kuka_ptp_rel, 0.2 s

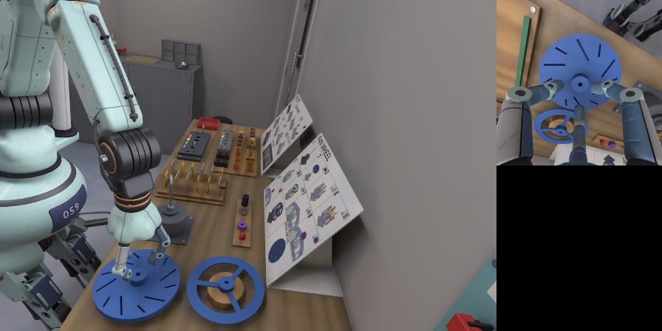R joints 29 25 110 5 40 -123, 395 -226 98, -1 0 -100, 0 100 0, 44, tips 0 -35 145, 24 14 144, -24 14 144. Torso joints 295. Base. Camera 607 -606 569, -4 88 -47, 98 12 14

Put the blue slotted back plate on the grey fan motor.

PTP_REL {A1 -0.05, A2 0.66, A3 0.07, A4 0.07, A5 -0.73, A6 -0.04}
GRIP(60.5)
SET_thumb({thumb_x 0.0, thumb_y -4.0, thumb_z 1.9})
SET_index({index_x 7.4, index_y 4.5, index_z 2.2})
SET_middle({middle_x -7.4, middle_y 4.5, middle_z 2.2})
